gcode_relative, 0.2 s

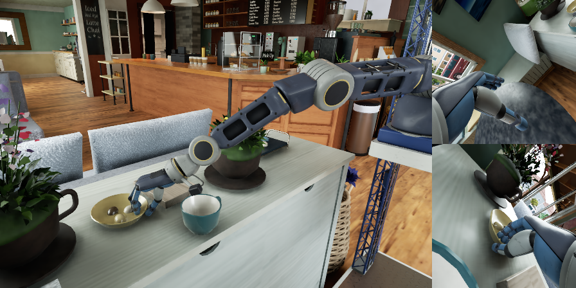R 910 -508 20, 24 -16 -96, 79 -53 29, 11, tips 13 27 105, 18 51 105, 3 51 105, -10 52 102. L 599 87 380, 0 0 -100, -100 0 0, 81, tips 13 10 103, 18 -89 104, 3 -89 105, -11 -90 102. Camera 1159 29 408, -63 -69 -35, -74 67 2

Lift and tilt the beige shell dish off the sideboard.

T1 G91 G1 X0.0 Y0.0 Z0.0 A0.0 B0.0 C0.0 S2.2
T1 M100 (thumb) 0.1 3.1 0.0
T1 M100 (index) 0.0 -3.1 0.0
T1 M100 (middle) 0.0 -3.6 0.0
T1 M100 (ring) 0.0 -3.6 0.0
